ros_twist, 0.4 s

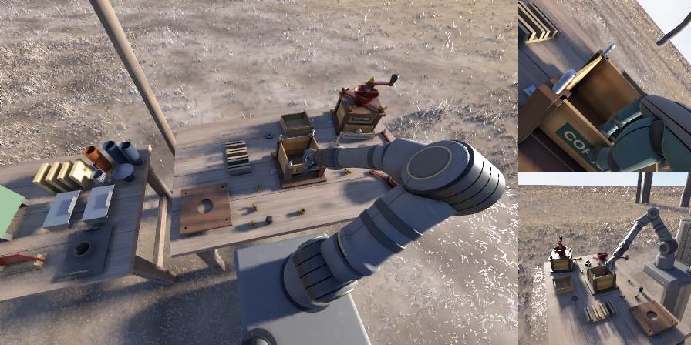R 455 -145 891, 6 1 -100, 100 -3 6, 2, tips 12 32 104, 18 46 105, 3 47 105. Base. Head -11 54. Camera 11 144 1526, 57 -12 -81, -20 -98 0

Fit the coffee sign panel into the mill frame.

twist: {linear: {x: -0.001, y: 0.001, z: 0.006}, angular: {x: 0.00, y: 0.00, z: 0.00}}
gripper: {position: 0.004}
thumb: {thumb_x: -0.001, thumb_y: -0.027, thumb_z: 0.009}
index: {index_x: 0.001, index_y: 0.016, index_z: 0.005}
middle: {middle_x: 0.000, middle_y: 0.011, middle_z: 0.004}
cmd_vel: {linear: {x: 0.000, y: 0.000}, angular: {z: 0.000}}
head: {pan: 0.00, tilt: 0.00}
